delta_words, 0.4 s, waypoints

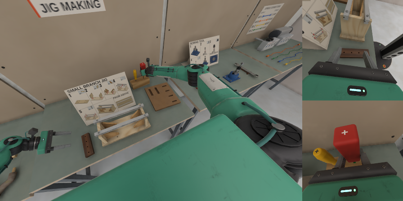R -75 611 827, -42 56 72, 87 1 49, 42. L -495 635 198, 74 58 33, 40 1 -92, 70. Base. Camera 763, 0 79 61, 100 0 0

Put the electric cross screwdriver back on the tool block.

R down 8 tipaway 0 open 24 L right 0 B500500500
